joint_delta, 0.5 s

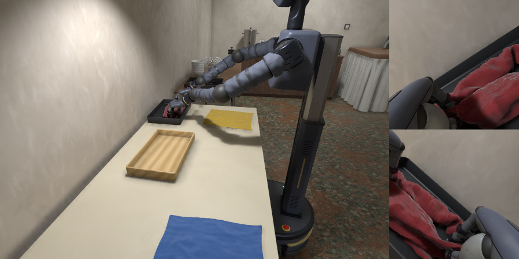R joints 73 28 -113 54 51 -3 49, 729 -186 840, 25 16 -95, 89 35 29, 2, tips 13 34 124, 21 49 125, 4 53 126, -13 54 123, -28 86 110. L joints 54 4 -78 54 2 -51 85, 704 -3 833, 28 -8 -96, -95 -13 -27, 0, tips 14 -38 125, 21 -53 126, 4 -53 125, -13 -52 122, -29 -54 110. Torso joints 763. Base. Camera 142 1292 1409, 27 -85 -44, -95 -30 -1

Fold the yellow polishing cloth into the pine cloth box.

R560467363489572533549539t502484500i500525500m500522500r501521499l500491499 L507500508496540499471541t501521500i499477499m500478500r500477500l501477499 B500500500
